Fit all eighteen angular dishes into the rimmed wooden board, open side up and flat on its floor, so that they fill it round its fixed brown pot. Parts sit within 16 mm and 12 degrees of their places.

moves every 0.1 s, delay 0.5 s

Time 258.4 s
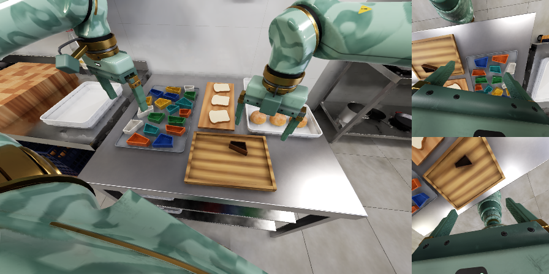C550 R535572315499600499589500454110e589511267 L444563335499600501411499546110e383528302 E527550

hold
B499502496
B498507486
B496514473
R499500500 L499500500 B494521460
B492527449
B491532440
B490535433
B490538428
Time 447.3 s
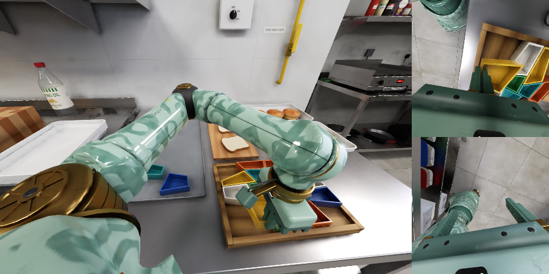C534 R599557203499600500564500423110e594518132 L536589291500600501491499600003e488535344 E550534

L500504500
L501504501
L501504502
L501504502
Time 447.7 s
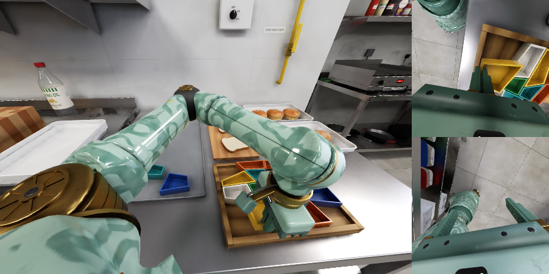C534 R599557203499600500564500423110e594518132 L536592291499600503491497600003e488537344 E550534

L501504501
L500505501
L500505500
L500505499
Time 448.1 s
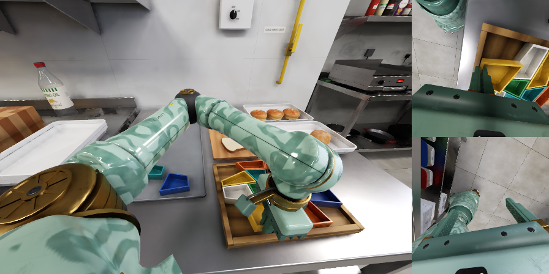C534 R599557203499600500564500423110e594518132 L536594291499600502491497600003e488539344 E550534

L500504499
L499504500
L499504500
L499505499
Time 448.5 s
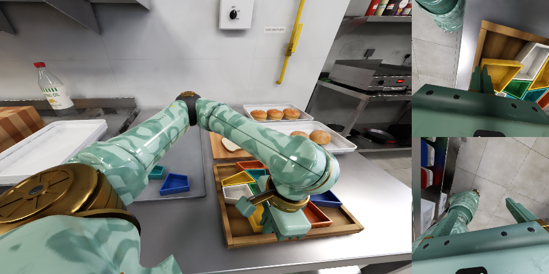C534 R599557203499600500564500423110e594518132 L536596292499600503491497600003e488541344 E550534

L500504499
hold
L500499500
hold
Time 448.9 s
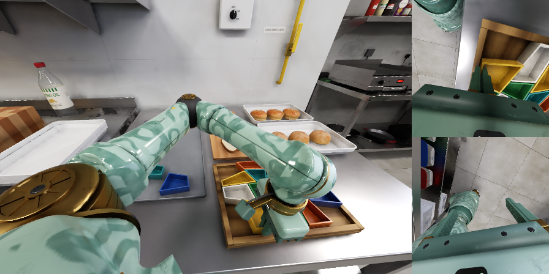C534 R599557203499600500564500423110e594518132 L536599292499600503491497600003e488543344 E550534

hold
hold
hold
hold
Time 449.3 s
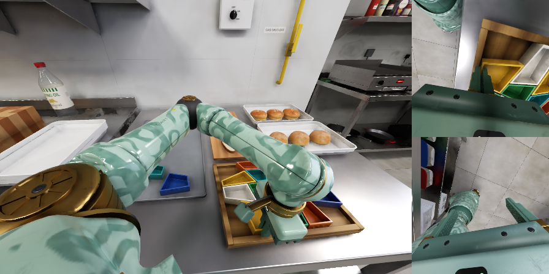C534 R599557203499600500564500423110e594518132 L537600292499600503491497600003e489543344 E550534

L500500499500500500510
L500500499500500500508
hold
L499499500
L499497500
L499492500
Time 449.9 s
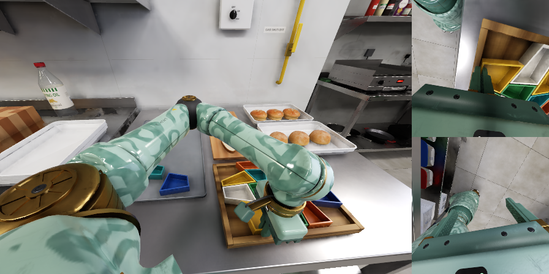C534 R599557203499600500564500423110e594518132 L537600292499600503491497600005e489543344 E550534

L497485503
L493479510500501500500
L485479521500502500504
L476487534500503500500
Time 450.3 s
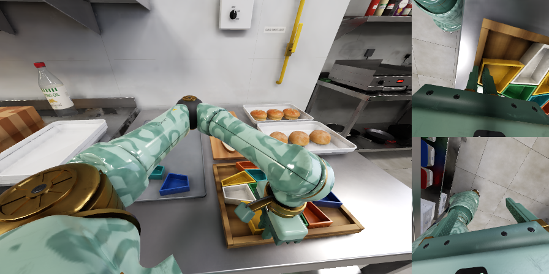C534 R599557203499600500564500423110e594518132 L536600292499600502491497600011e489543344 E550534

L469495543500504500500
L465499549500504500500
L464500552500504500500
L463500552500504500500
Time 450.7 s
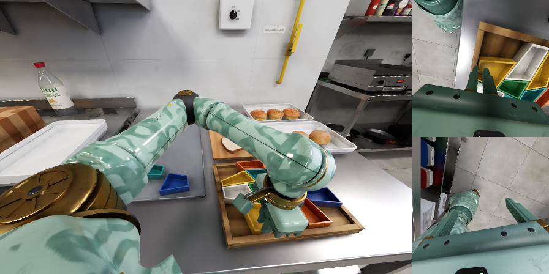C534 R599557203499600500564500423110e594518132 L534593295499600502492497600011e482537346 E550534

L463500552501504501500
L463500552501504501500
L463500553500505500500
L463500553500505500500
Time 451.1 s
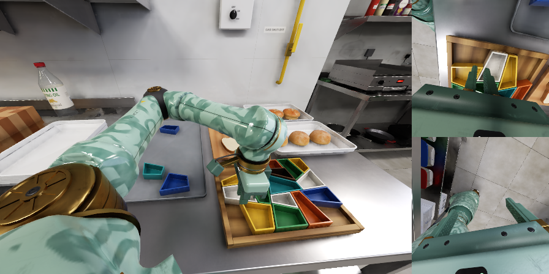C534 R599557203499600500564500423110e594518132 L521590314500600502497498600015e455540350 E550534

L463500554501504501500
L463500554501504501500
L463500554501504500500
L462501553501504500500
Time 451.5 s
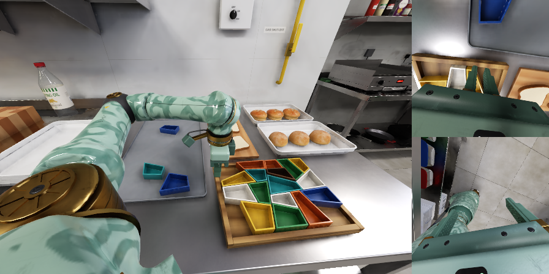C534 R599557203499600500564500423110e594518132 L505590337500600502503498600015e431543345 E550534

L462500553501504500500
L463500554500504501500
L463500554501505501500
L463500554501505500500
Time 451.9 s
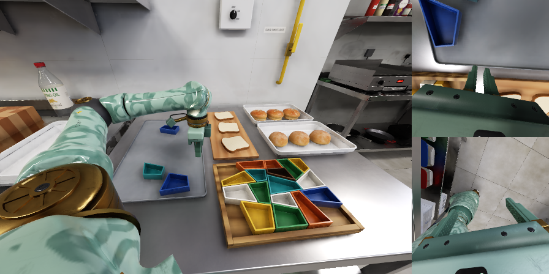C534 R599557203499600500564500423110e594518132 L489590360500600501510499599015e419543339 E550534

L463500553501504500500
L464500553501504501500
L467501548501504501500
L474502539502503501500
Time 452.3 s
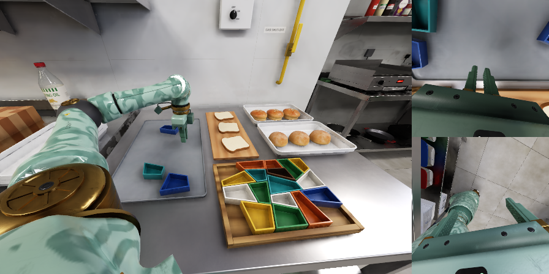C534 R599557203499600500564500423110e594518132 L473590383500600500516500599015e417543338 E550534

L482503526502502501500
L490505513
L496505505
L499503502
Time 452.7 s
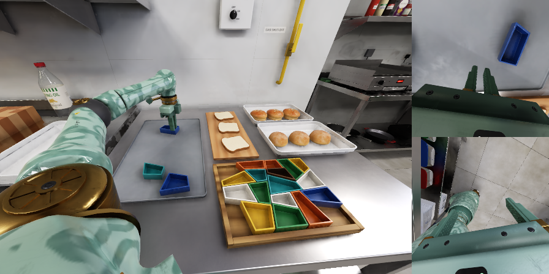C534 R599557203499600500564500423110e594518132 L457590406501600499523501597015e426544343 E550534

hold
hold
hold
hold
